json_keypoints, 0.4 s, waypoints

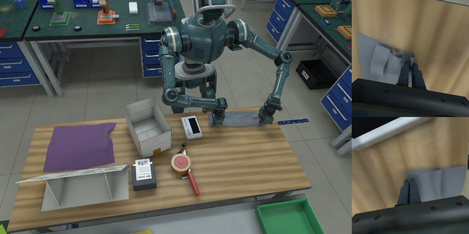R 393 -5 14, -2 -1 -100, -98 18 2, 2. L 465 301 15, -2 0 -100, 98 -21 -2, 9. Base. Camera 1110 -546 1167, -58 22 -79, 29 96 5
{"right": {"points": [395.3, -3.8, 134.3, 403.4, -7.4, 14.1, 381.6, -3.3, 14.6]}, "left": {"points": [467.1, 300.8, 134.5, 479.3, 298.3, 14.3, 451.4, 304.3, 14.8]}, "base": [0.0, 0.0, 0.000]}

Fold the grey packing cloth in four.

{"right": {"points": [395.6, -3.7, 138.7, 403.1, -7.3, 18.5, 382.5, -3.5, 18.9]}, "left": {"points": [468.1, 300.9, 138.8, 478.7, 298.8, 18.6, 453.7, 304.1, 19.0]}, "base": [-0.1, -0.1, 0.000]}
